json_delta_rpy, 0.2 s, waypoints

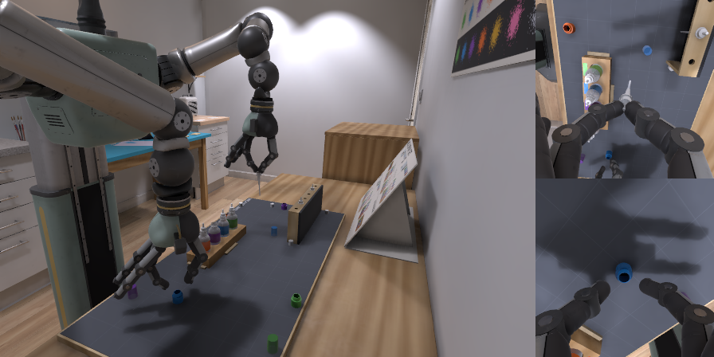R 456 -219 70, -3 -2 -100, -65 -76 4, 28, tips 0 -24 145, 23 103 129, 0 22 146, -23 102 130. L 490 97 229, -5 0 -100, 100 1 -5, 0, tips 0 9 145, 23 -90 139, 0 -8 147, -23 -83 142. Base. Camera 815 -634 440, -36 89 -29, 92 38 2

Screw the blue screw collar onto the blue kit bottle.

{"right": {"position": {"x": -0.1, "y": -0.2, "z": 0.2}, "thumb": {"thumb_x": 0.0, "thumb_y": -0.2, "thumb_z": 0.0}, "index": {"index_x": 0.0, "index_y": -0.2, "index_z": 0.7}, "middle": {"middle_x": 0.0, "middle_y": 0.1, "middle_z": -0.1}, "ring": {"ring_x": 0.0, "ring_y": 0.2, "ring_z": -0.2}}, "left": {"position": {"x": -32.9, "y": -52.5, "z": -17.7}, "rotation": {"roll": -0.3, "pitch": 0.1, "yaw": 0.0}, "thumb": {"thumb_x": 0.0, "thumb_y": -5.6, "thumb_z": -2.7}, "index": {"index_x": 0.0, "index_y": -1.6, "index_z": -0.4}, "middle": {"middle_x": 0.0, "middle_y": 8.4, "middle_z": -4.0}, "ring": {"ring_x": 0.0, "ring_y": -0.1, "ring_z": -0.1}}, "base": {"forward": 0.0, "left": -0.1, "turn_left": 0.0}}
